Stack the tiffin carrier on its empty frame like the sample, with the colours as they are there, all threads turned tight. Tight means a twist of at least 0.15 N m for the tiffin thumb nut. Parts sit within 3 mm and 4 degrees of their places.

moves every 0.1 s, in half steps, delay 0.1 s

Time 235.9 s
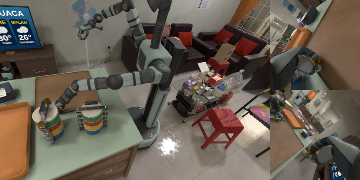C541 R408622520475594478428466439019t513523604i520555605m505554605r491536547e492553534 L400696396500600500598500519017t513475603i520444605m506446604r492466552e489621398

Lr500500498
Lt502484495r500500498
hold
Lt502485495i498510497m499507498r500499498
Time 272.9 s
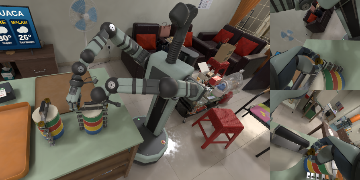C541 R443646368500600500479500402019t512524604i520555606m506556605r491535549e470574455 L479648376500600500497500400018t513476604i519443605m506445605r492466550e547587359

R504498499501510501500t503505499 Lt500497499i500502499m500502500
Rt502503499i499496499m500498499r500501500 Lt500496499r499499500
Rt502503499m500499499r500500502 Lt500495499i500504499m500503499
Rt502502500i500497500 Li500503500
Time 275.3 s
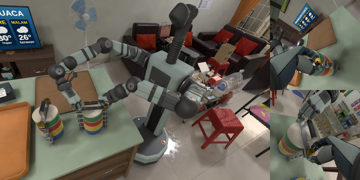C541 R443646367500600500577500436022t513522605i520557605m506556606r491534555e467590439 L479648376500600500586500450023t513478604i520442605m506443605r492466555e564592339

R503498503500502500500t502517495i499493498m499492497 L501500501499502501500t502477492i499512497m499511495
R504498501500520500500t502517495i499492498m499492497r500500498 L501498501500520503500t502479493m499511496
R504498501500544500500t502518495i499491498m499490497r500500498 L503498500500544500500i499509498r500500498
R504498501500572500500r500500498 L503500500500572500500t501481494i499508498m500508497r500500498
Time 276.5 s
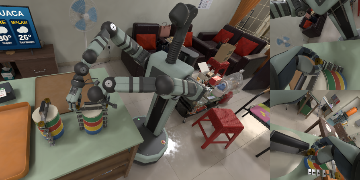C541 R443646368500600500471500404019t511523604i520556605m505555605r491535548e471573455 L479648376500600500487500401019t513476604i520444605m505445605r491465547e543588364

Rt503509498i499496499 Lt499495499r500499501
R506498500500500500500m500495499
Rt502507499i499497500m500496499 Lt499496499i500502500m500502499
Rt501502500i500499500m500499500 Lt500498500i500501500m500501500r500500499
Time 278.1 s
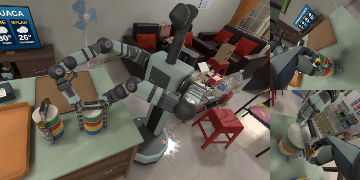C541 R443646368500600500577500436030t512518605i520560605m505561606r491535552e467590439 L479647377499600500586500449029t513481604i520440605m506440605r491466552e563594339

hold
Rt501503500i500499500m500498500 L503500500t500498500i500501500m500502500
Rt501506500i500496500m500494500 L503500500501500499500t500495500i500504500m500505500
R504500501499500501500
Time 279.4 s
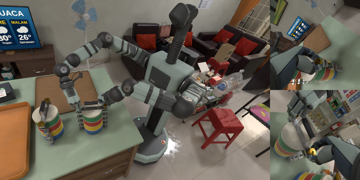C541 R443647368500600500552500414018t512524604i520555605m505555605r491534552e467583447 L479648376501600500565500424019t513475604i520443605m505445605r491466552e560593341

R504498499499598501500t502513496i499497499m500494498r500500498 L503502500501598501500r500500498
R503498500499580501500t502511497i500498499m500496498r500501498 L503500500500580503500r500499498
R504498499501558501500t502508498i500499500m500496499r500501498 L504500499499558501500t500489497i499505498r500499498
R506498497501532501500t502507499m500496499r500501498 L504500499500532500500t499491498i500504499m500504499r500499498
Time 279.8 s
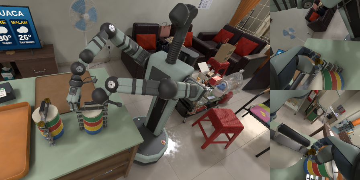C541 R443647368500600500484500401019t512524604i520555605m505556605r491534549e470574455 L479648377500600501501501400018t513476604i520444605m505445605r491466549e545589360

Rt502507498 Lt499492498m500504499
R504498499r500501499 L506500500t499494499i500503499m500503499r500499499
Rt502506499m500496499 Lt498496499i499503499
Rt502505499 Lt499496499i499502499m500502499r500500501
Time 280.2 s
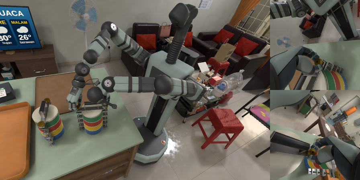C541 R443646368500600500470500405019t512524604i520555605m505556605r491535547e471573454 L479648376500600501487501401019t513476604i520444605m505445605r491464547e542590365

Rt502504499i500499499m500497499r500500501 Lt499497499
Rt501502500i500499500m500499500r500500501 L504500499499502501500t500499500i500501500m500501500r500501500
R503498500500498500500t500500499i500501500m500501500r500499500 L504500499499498501500t501500500i501500500m500500501r500500499
R503498500500480500500t500499500r500500499 L504500501500480500500t500501500m500499500
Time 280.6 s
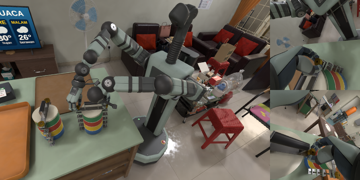C541 R443646368500600500470500405020t512523605i520555605m505556605r491536548e471573454 L479648376500600500486500401020t512477604i520443605m505444605r491465548e542589365

R503498500500456500500i500501500m500501500 L504500501501456499500t500501500i500499500
R503498500500432500500t500499500i500502500m500501500 L504502501501430499500t500501500m500499499
R501500501500412500500t499497500i500504500m500503500 L506500500499412499500t500503500i500496500m500497500
R500498500500402500500m500503500 L507496499499404499500t501503500i500498500m500497500
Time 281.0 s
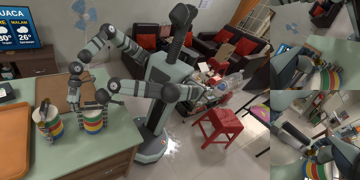C541 R443646368500600500510500401024t512521604i520557605m505558606r491536547e469576454 L479648377501600501528500404024t512479604i521442605m505443605r491464547e549589354

R501498501500402500500t500498500r500499502 L503496500499402501500m500497500r500500501e556538431
R503500503501418499500r500499504 L501496501499416501500i500499500r500501504
R503500503501440499500r500500505 L501496501500440500500t500501500r500501504
R504498504500466500500r500499505 L500498503501466501500i499499500r500501505
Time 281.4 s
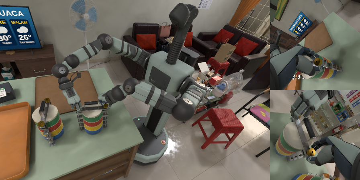C541 R443647367500600500570501428029t512519604i520560605m505560606r491535550e467586443 L480648376501600500581499441029t513481604i521440605m505439605r491465549e561596339

Rr500499504 Lr500501504
Rr500499503 Lr500501504
hold
Rr500500501
Le500486506
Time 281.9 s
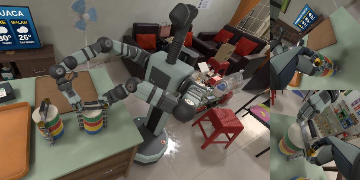C541 R443646368499600500576501435029t512519604i520560605m505560606r491534555e467589440 L479648377500600501586500449030t513482604i520439605m505439605r491467555e563596338

Le504468510
Le507456516
Le505454520
Le504456521
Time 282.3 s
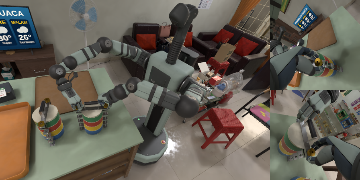C541 R443646368499600500576501435029t512519604i520560605m505560606r491534555e467590440 L479648377500600501586500449030t513482604i520439605m505439605r491467555e565587341

Le501460524
Le500462525
Le498462530
L503498503
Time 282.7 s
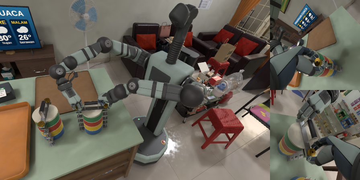C541 R443646368500600500576501435029t512519604i520560605m505560606r491534555e467589440 L479648376500600501586500449030t513482604i520439605m505439605r491467555e566580345

hold
hold
hold
R503498500499498499500t501503500i500498500m500496500 L504498499t500497500i500502500m500502500
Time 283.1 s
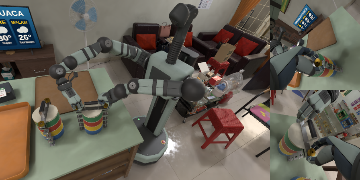C541 R443646368499600500576501435029t512519604i520560605m505560606r491534555e467589440 L479648377500600501586500449030t513482604i520439605m505439605r491467555e566576348

Rt501505500i500496500m500495500 L504496499497498500500t500495500i500504500m500505500
R503498503501500499500i500496500 Li500504500
Ri500499500m500498499 L501498501500502500500t500499500i500502500m500502500
Rt501509498i499496499m500495498r500500498 L503500500500502500500t500493498i500503499m500503499r500500499
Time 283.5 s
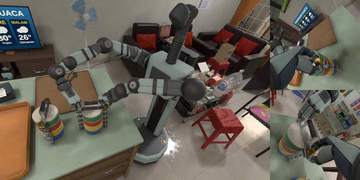C541 R443646368501600500577500436022t513522604i520557605m505556606r491534555e467590439 L479647376500600500587499450022t513478604i520443605m505443605r491467555e566576348

R504498501500502500500t501512497i499494499m500493498 L503500500500502500500t501483495i499507498m500507497r500500498
R504498501499520501500t501509497i499496499m500495498r500500497 L503498500500520500500t502477492i499511497m500510496r500500497
R504498501499544501500t501510497 L503498500500544500500
R504498501500572500500t501508498i500498499m499497499r500500498 L501498501499570501500t501484495i499509498m500508498r500500498
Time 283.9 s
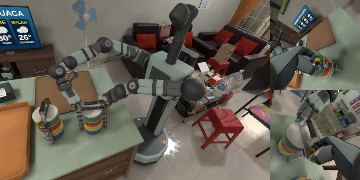C541 R443646367501600500572500431019t513524604i520555605m506555605r491534553e467589441 L479648376501600500583499444018t513475604i520444605m505445604r491466553e565577348

R504498501501592501500r500500498 L503498503500592500500t501489497i499507499m500505499r500500498
R506498500501600501500r500500498e508458548 L504498501500600500500t501489497r500500498
R504498499500598500500t502509498i500497500m500496499r500500498 L504500499500598500500t501490497i499505498m500504498r500500498
R504498499500578503500t502511497m500495498r500501498 L504500499500580500500t500491498i499504499m500503499r500499498
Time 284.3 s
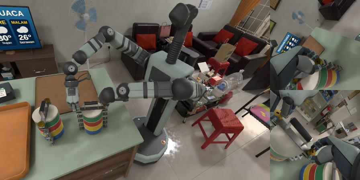C541 R443647368501600500516500401019t512524604i520556605m505555605r491534550e468578453 L479648376500600499533499406018t513476604i520444605m505445605r491466551e555581353

R504498499500556503500i499496499r500501498 L507498499500558500500t499493498m500502499r500499498
R504498499500530500500i499495498m500494498r500501498 L507498499500530500500t499495498i500504499m500501499r500499498
R504498499500510500500t502509498i499496499m500495499 Lt499497499i500503499r500499499
Rr500501499 Lt500495499i500504499m500503499
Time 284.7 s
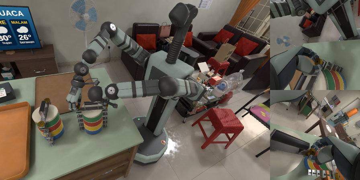C541 R443646368501600500471500404018t512524604i520555605m505555605r491535548e471573455 L479648376500600500487500401019t513476604i520444605m505444605r491465548e546587360

L506498500500500500500t501492498i499505499m500504499r500499500
Lt502486496i499507498m500506498
Rt503508498i500497499m500496498 Lr500499499
Rt503507499m500497499 Li499507498m500506498
Rt501504500i500499500m500498500 Lt501494498i500504499m500503499
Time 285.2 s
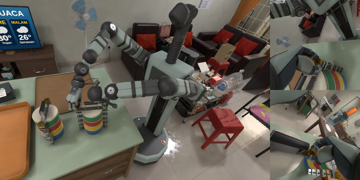C541 R443646368500600500471500404019t512524604i520555605m505554605r491536547e471573455 L479648376500600500487500401018t513475604i519444605m505445605r491464548e546587360

Rt499500500i499500500m500500501 Lt500501500i500500501m500499500r500501501
R506498500500490500500i500501500m500501500 L504498499500490500500i500499500
R504498499500470500500t500499500i500501500 L504498499500470500500t500501500i500499500m500499500
R503500500500442500500i500501500m500501499 L506500500500442500500m500499500
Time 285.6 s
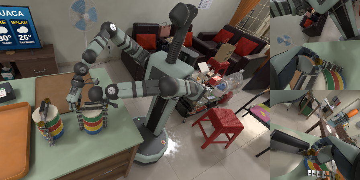C541 R443646368500600500477500403021t511522605i520556605m505556606r491536547e471573455 L479648376500600500494500400021t512477604i520443605m505443605r491465548e546587360

R501500501500416500500t500499500i500502500m500501500 L504500501501416501500t500501500i500499500m500499500
R501498501500404500500t500497499i500503500m500504500 L504498501501402501500t500502500i500497500m500498500
R501498501499400499500t500496499i500502500m500503500 L503496500500400500500
R503498500499408499500 L501498501500410500500i500499500
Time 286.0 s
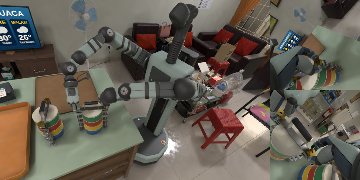C541 R443646367500600500540500408026t512520604i520559605m505558606r491536547e468579451 L480648376501600500555500417025t512478604i520441605m505441605r491465548e559580351

R503500503500430500500t500499500m500502500r500499503 L501498501499430501500t500502500r500500502e526488489
R504498504500458500500t501500501i500501501r500499504 L501498501499456501500m500499500r500501504
R504498504500482500500i500501501r500499504 Lt501502500r500501505
Ri500501500r500499505 Li500499500r500501504
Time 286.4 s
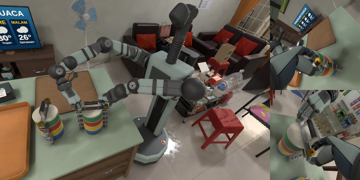C541 R443646368500600500577500436030t512518605i520560606m505561606r491535551e467590439 L479648376500600500586499450028t512480604i520440605m505440605r491466552e566576348

Rr500499504 Lr500501503
Rr500499503 Lr500500502
R503498500t500505500i500495500m500496500r500500502 L503498500501500501500t500498500i500504500m501503500
Rt500506500m500494500 L501498501501498501500t500497501i500505500m501504500
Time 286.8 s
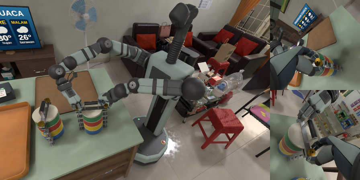C541 R443646368500600500577500436030t512518605i520560605m505561606r491534555e467590439 L479648376500600500586500449029t513481604i520439605m505440605r491466555e566576348

Rt500502500i500499500m500499500 Lt500497501i500505500m500505500
R503498503t501508498i500497499m500496498r500500499 Lt500496500m500503500
Rt501510497i500496499m500496498r500500497 Lt500495498i500503499m500502499
R504498501501498501500t500507498i500497499m500497499 Lt501490497i499505498m500504498r500500497
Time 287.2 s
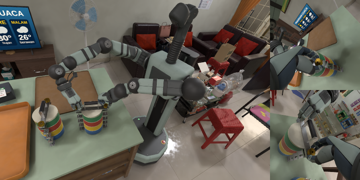C541 R443646368500600500577500436020t513524604i520556605m505557605r491534554e467590439 L479648377500600500587500450021t513478604i520444605m505444605r491466555e566576348

R504498501501510501500t500507498i499496499m500496499r500500498 L503500500500510500500t500494498i499503499m500503499
R504498501500532500500t500509498i499495499m500495499r500500498 L503498500500532500500t500492498i499504499m500504499
R504496501500560500500t501511497r500500498 L503498500500558500500t500489498i500505499m500505499r500500498
R503498500500586500500m500495498r500500498 L503500500500580500500t500489497m500505498r500500498
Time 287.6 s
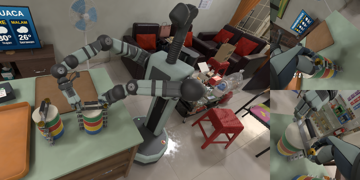C541 R443646368500600501559500419019t512524604i520555605m505556605r491534551e467584445 L479648377500600500572500431019t514477604i520445605m505445605r491466552e563578348

R503498500501600501500r500500498e506456555 L504500499500594500500t500488497i499507499m499506498r500500498
R504498499501604501500t502509498r500500498 L503500497501600501500t500488497m499507498r500500498
R504498499500590503500 L503500497501588501500i499507498r500499498
R504498499500570503500t502511498i499495499r500501498 L504500499499568501500t498490497m500506498r500499498
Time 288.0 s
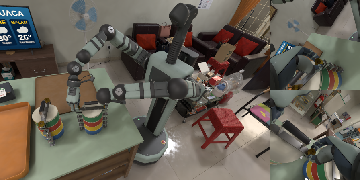C541 R443646368501600501489501401019t512524604i520555605m505556605r492534549e470575455 L479648376500600501509501400018t515476604i520445606m505445605r491466549e551585356

R504498499500544503500 L504500499499542501500t497493498i500506498m501504498r500499498
R503498500499518501500t502510498i499496499m500495499 L504500499500516500500t497494499i500504499m501504499
R503498500500504500500t502508498m500496499r500501499 Lt498495499m500503499r500499499
Rt502506498i500497499m500497499 L504500499499500499500t499496499
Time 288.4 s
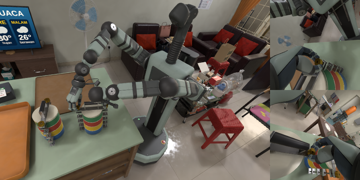C541 R443646368500600500469500405019t512524605i520556605m505556605r491535548e471573455 L479648376500600501490501401019t513476604i520445605m506444605r491465548e547587359

Rt502504499i500498499m500498499r500501500 Li499503499
Rt502503499r500500502 Lt499497499r500500501
Rt501502500i500499500m500499500r500500501 Lt499498500i500502500m500502500
R504498499500502500500t499500500i500499500m500499500r500500499 Lt500499500i501500500m501500500r500500499
R504498499500490500500i499500500m500501500r500500499 L503500500500488500500t500501500m500499500r500500499
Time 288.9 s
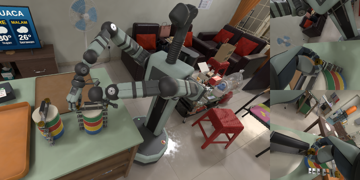C541 R443646368500600500469500405020t513524604i520556605m505557605r491536548e471573454 L479648376500600500489500401019t513477604i520445605m505444605r491464548e546587360

R503498500500468500500t500499500i500501500 L503500500500468500500i500499500
R503498500500442500500m500501500 L503500500500442500500t500501500m500499500
R501498501500416500500t500499500i500502500m500502500 L503498500500418500500t500501500i499498500m500499500
R500498500499402499500t500496500i500504500m500504500 L504498501501406501500t500504500i499496500m500496500
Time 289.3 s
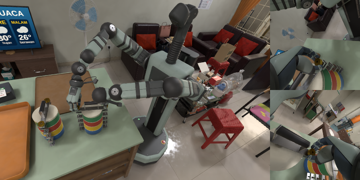C541 R443646368500600501493501400023t513522605i520557605m505558605r491536547e470575455 L479648376500600500514500401022t513478604i521443606m505442606r491464547e551584356

R500500500499398499500i500503500m500502500 L504498501501402501500m500497500e558478460
R503500500500408500500r500499503 L503496500500412500500t500502500r500500501
R503498503500428500500r500499504 L503496500500432500500t500501500r500501504
R504498504501456499500r500499505 L501498501500458500500r500501504
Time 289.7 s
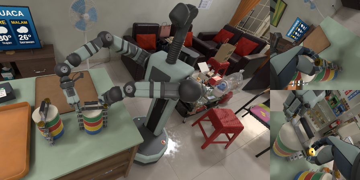C541 R443646367500600500562500421029t512519605i520560605m505561605r491535548e467585444 L479648376500600500575500434029t513481604i520440606m505439606r491464547e564578348

R504498504501482499500r500499505 L500498503500482500500r500501505
Lr500501504
Lr500501504
Rr500500501
